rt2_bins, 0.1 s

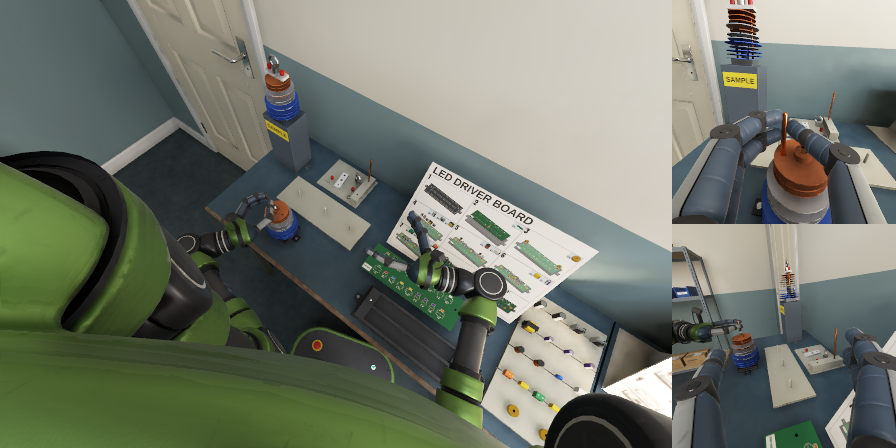R 418 -12 221, 53 85 0, 85 -53 0, 126, tips 0 -75 146, 12 74 147, -12 74 147. L 428 353 169, 98 -19 -1, -19 -98 -3, 2, tips 0 10 145, 12 -9 146, -12 -8 147. Camera 92 22 848, 43 15 -89, 33 -94 0

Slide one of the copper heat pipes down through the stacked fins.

0 128 128 128 128 128 128 0 128 128 128 128 128 128 128 128 128 128 128 128 128 128 128 247 128 130 128 128 127 128 128 126 128
